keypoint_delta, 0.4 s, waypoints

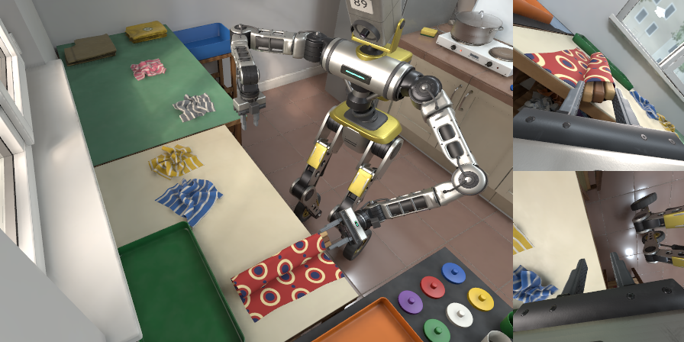R -23 777 1003, 0 100 0, 87 0 49, 40. L 224 888 565, -87 0 -50, -43 -48 76, 47. Base. Camera 919, 0 72 70, 100 0 0

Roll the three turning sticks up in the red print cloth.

R500500500 L503497495519513466480490535
